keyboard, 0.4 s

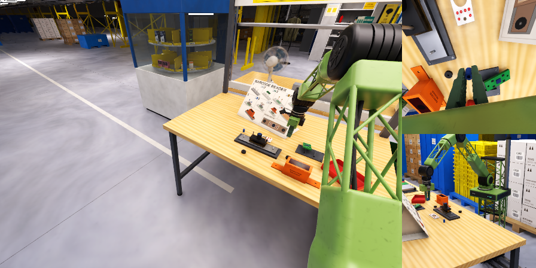R 510 576 788, 0 100 0, 62 0 78, 13. Base. Camera 666, 0 58 82, 100 0 0

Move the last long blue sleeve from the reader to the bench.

> d4 f57 x5
